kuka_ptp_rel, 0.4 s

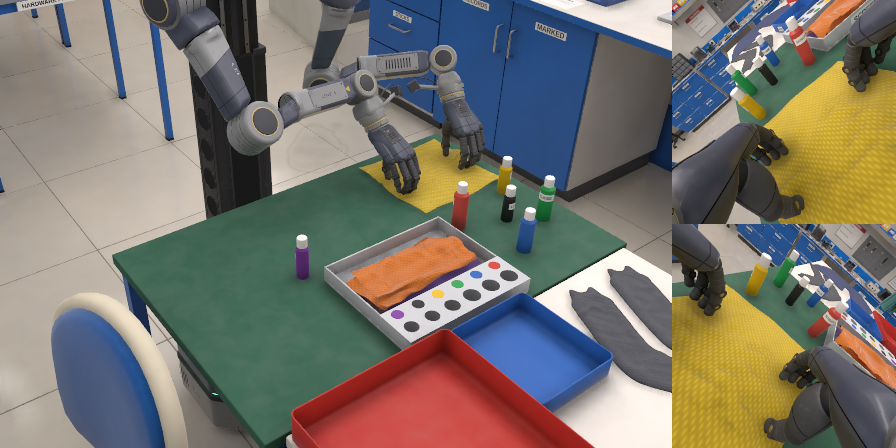R joints -24 41 -80 75 2 -83 93, 329 194 16, 1 6 -100, 99 16 2, 55, tips 15 12 125, 21 79 125, 4 85 125, -12 83 122, -27 82 111. L joints 26 -7 27 104 37 -80 -59, 327 371 15, 1 -5 -100, -99 12 -1, 56, tips 15 -11 125, 21 -81 126, 4 -83 125, -12 -80 121, -27 -82 109. Torso joints 635. Base. Camera 1478 -819 958, -66 48 -57, 58 81 0

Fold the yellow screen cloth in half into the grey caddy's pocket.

R: PTP_REL {A1 -0.01, A2 -0.01, A3 -0.01, A4 0.05, A5 -0.03, A6 -0.06, A7 0.03}
R: GRIP(33.9)
R: SET_thumb({thumb_x -0.8, thumb_y -3.4, thumb_z 0.1})
R: SET_index({index_x 0.0, index_y -1.3, index_z 0.0})
R: SET_middle({middle_x 0.0, middle_y -4.2, middle_z 0.1})
R: SET_ring({ring_x 0.0, ring_y -5.4, ring_z 0.0})
R: SET_little({little_x 0.0, little_y -6.5, little_z 0.4})
L: PTP_REL {A1 0.03, A2 -0.04, A3 0.02, A4 0.05, A5 0.05, A6 -0.02, A7 -0.03}
L: GRIP(64.1)
L: SET_thumb({thumb_x 0.0, thumb_y 5.8, thumb_z -1.0})
L: SET_index({index_x 0.0, index_y -3.2, index_z 0.0})
L: SET_middle({middle_x 0.0, middle_y -1.3, middle_z 0.0})
L: SET_ring({ring_x 0.0, ring_y -4.6, ring_z -0.7})
L: SET_little({little_x -0.1, little_y -4.8, little_z 0.0})
